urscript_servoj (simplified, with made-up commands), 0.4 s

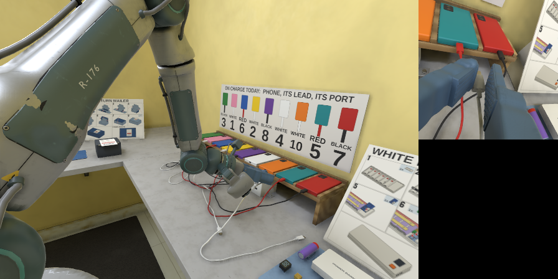R joints -53 39 121 -118 60 -25, 534 358 137, 94 -2 -33, 2 -99 11, 14. Torso joints 143. Base. Camera 225 -164 426, 21 94 -28, 98 -21 4
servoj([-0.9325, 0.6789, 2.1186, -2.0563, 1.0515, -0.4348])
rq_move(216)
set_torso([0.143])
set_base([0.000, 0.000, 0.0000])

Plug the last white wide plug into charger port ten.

servoj([-1.0816, 0.7794, 1.9554, -1.8972, 1.0773, -0.5242])
rq_move(234)
